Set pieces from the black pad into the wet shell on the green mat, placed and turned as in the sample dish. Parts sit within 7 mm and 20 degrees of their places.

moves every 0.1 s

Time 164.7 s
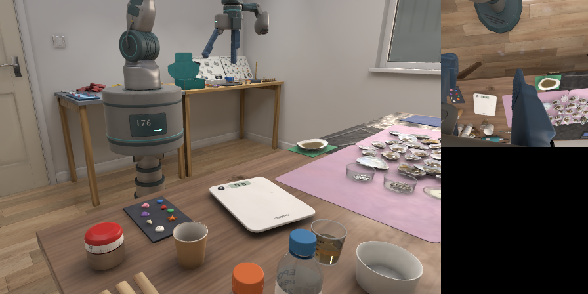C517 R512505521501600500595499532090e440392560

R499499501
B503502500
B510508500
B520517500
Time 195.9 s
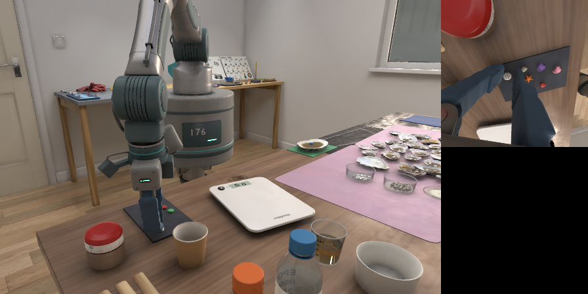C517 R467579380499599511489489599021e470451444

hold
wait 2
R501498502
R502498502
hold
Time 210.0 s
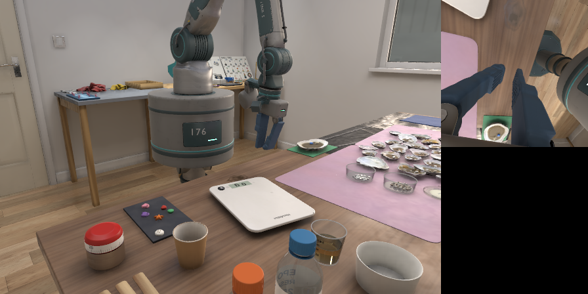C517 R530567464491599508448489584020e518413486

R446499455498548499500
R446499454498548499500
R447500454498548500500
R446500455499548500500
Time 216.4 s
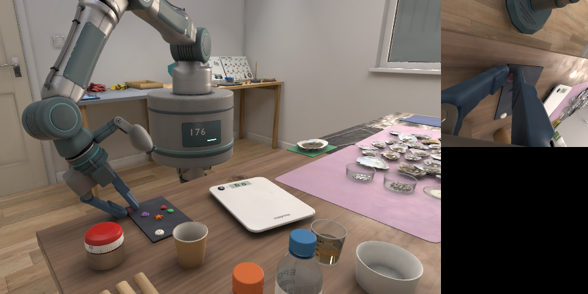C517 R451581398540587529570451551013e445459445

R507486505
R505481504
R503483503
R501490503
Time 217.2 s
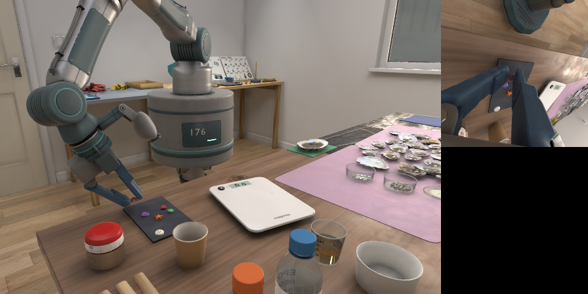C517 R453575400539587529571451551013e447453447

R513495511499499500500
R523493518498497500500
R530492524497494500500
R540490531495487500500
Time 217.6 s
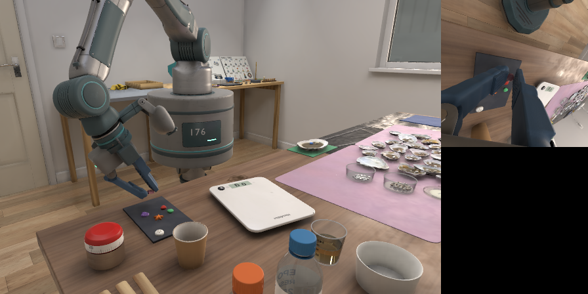C517 R460573406538588528568453555013e451445449

R546489537493479499500
R551489541490470499500
R550490541487462498500
R548491538486457498500
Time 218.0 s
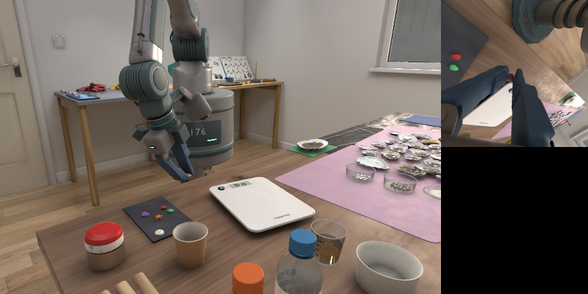C517 R482569422526592528534464587013e467431455

R543493535487455497500
R541495532488455497500
R539495532488455497500
R539495532489454498500
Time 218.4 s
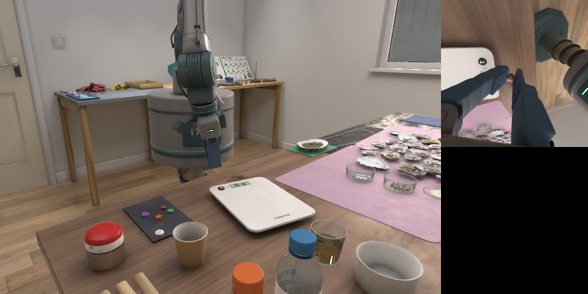C517 R499568435512597523474481595013e483422462

R539496532490454498500
R539497531490454498500
R539498531491454499500
R539498531491454499500
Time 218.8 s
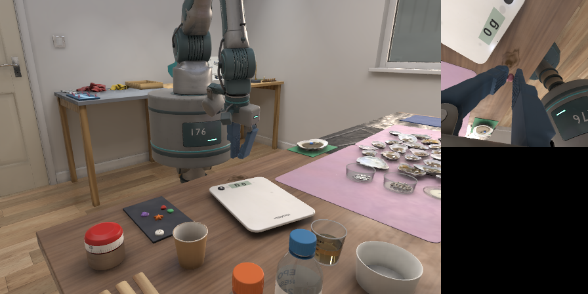C517 R515567447501599513421492561013e498416472

R539498531492454499500
R538498531493454500500
R537499531493453501500
R538500530492453501500
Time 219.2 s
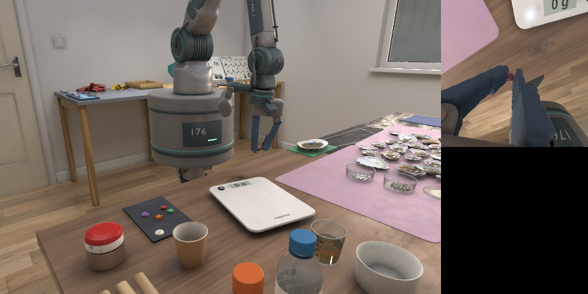C517 R530567460495600501400495500013e513413483

R538500530492454501500
R538500531493454502500
R538501531493454503500
R537502531493454504500
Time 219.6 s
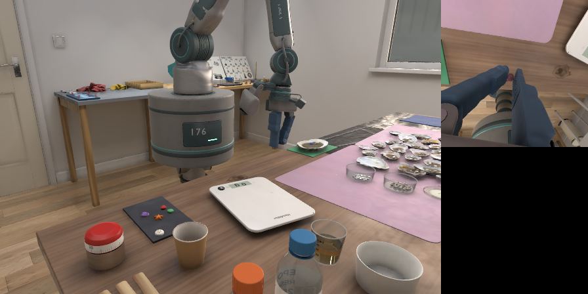C517 R547567472494599486420487441013e526413496

R537502530493454504500
R538502530492453504500
R540502531492454504500
R545503535491455505500
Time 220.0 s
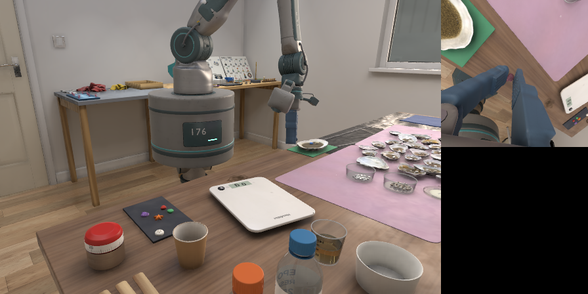C517 R563569484500596473473475407013e537415509

R549504538491458505500
R550505540492464505500
R548506538494473504500
R542505533496482502500
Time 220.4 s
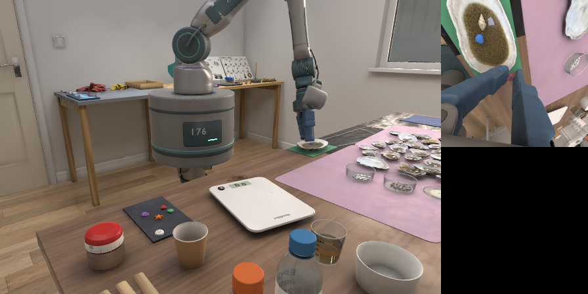C517 R582572500507593465519464409013e548420525

R535505527498490500500
R525503520500496500500
R516502513
R507502506500499499500
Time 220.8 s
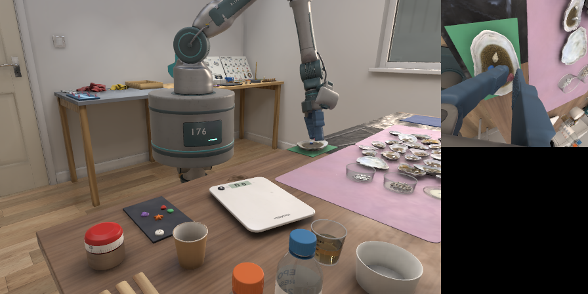C517 R592573507508593464525463410013e552425532

R501502501
R497502499
hold
hold
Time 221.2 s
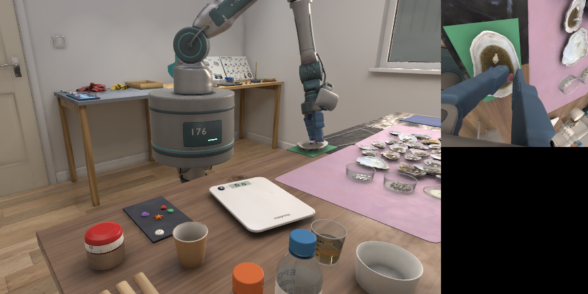C517 R592574507510593464525463411013e553425532

hold
hold
R499499500
hold
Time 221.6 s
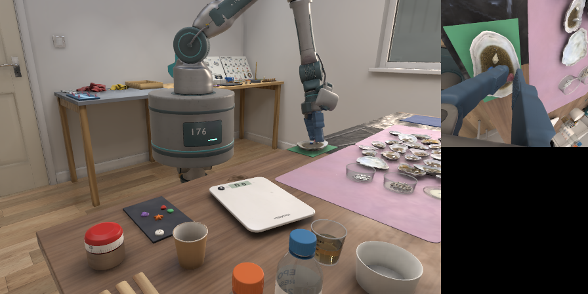C517 R592574507510593464525463411013e553425532

R498499499
hold
R498499500
hold
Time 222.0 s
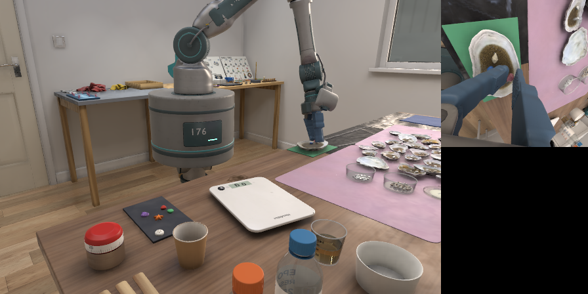C517 R592574506510593464525463411013e553425532

hold
R497501501501500500500
R496504500501499500500
R495506499
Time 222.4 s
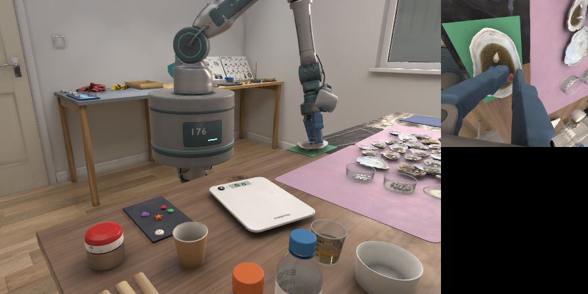C517 R591575506510593465525464410013e553426531

R496506498
R497504498
R498503499500500500503
hold
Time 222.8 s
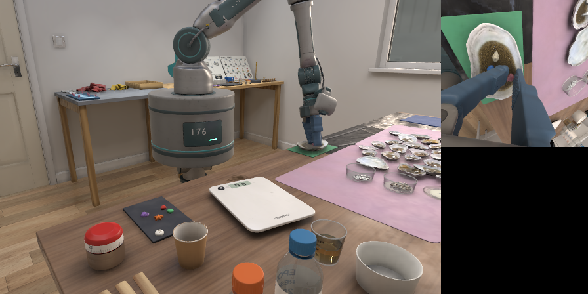C517 R590578505510593465526464410013e554427530

hold
hold
hold
hold
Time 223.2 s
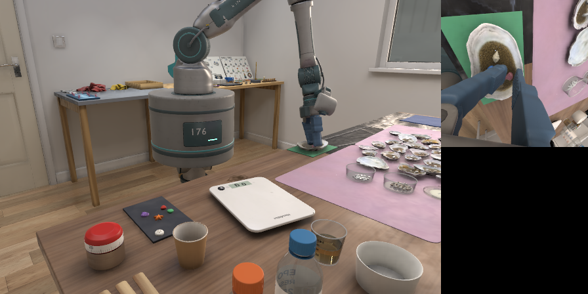C517 R590578505510593465526464410016e555428531

hold
hold
hold
hold
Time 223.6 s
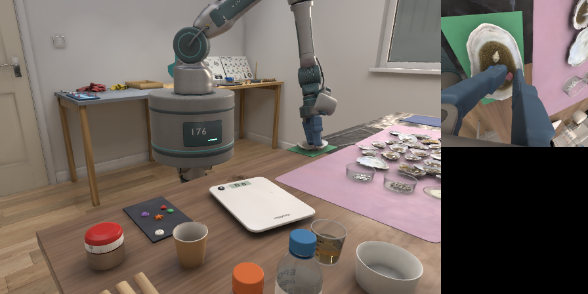C517 R590578505510593465526464410016e555428531

R499496500500500500503
R498494499
R494491496
R489489491500501500506
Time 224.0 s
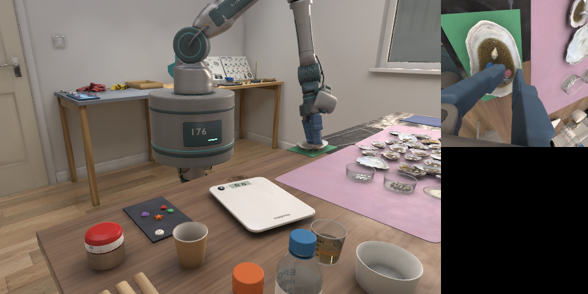C517 R590576505510593465526464410019e553426530

R481486484500502500500
R473484476500504499500
R463484468501508499500
R456485461502513499497
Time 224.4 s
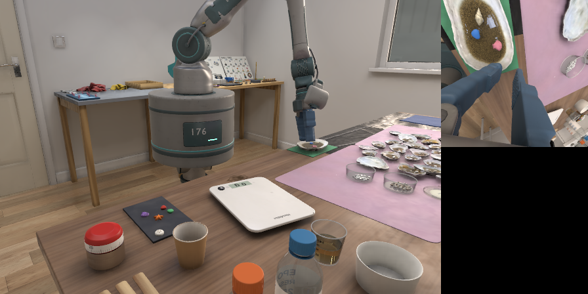C517 R578570494508594466518465408025e547420523

R451488456502520499500
R449491454503525499500
R448494454503531498500
R448496454503535498500
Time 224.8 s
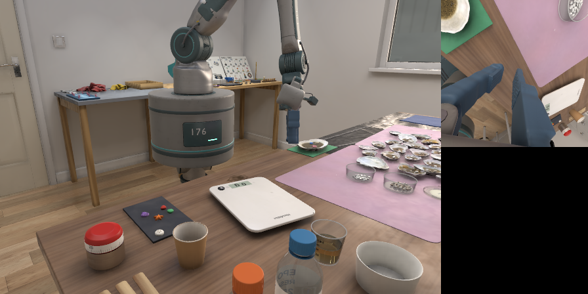C517 R558567475499595469483470406022e536415509

R448498454503537498500
R449498453503538498500
R448499453502538499500
R448499454502538499500
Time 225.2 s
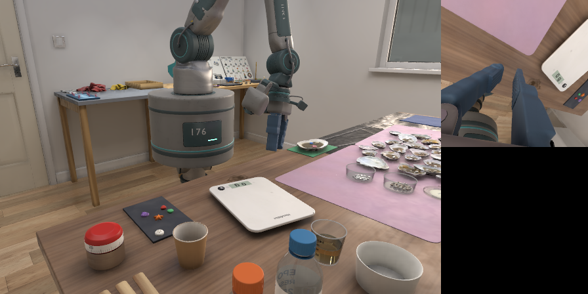C517 R540567459489597477442475422022e525414493

R449499454502538499500
R449499453502538499500
R449499453501538499500
R449499453501538499500
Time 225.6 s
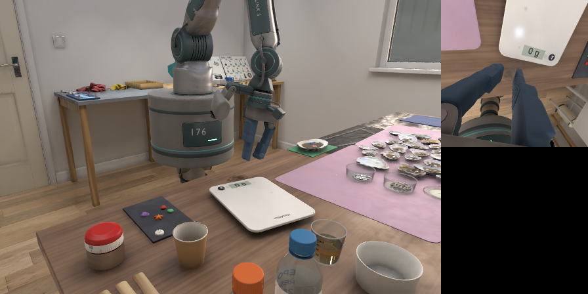C517 R517567438482598489408479467022e512416478

R449499453501538499500
R449500453501538499500
R449501453501538500500
R450501453501537500500
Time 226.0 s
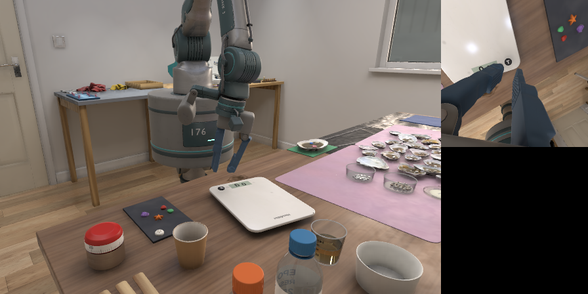C517 R496567419481598501403481517022e497421466

R450503453501533500500
R451506454501529500500
R452510456501523500500
R455513458500517500500
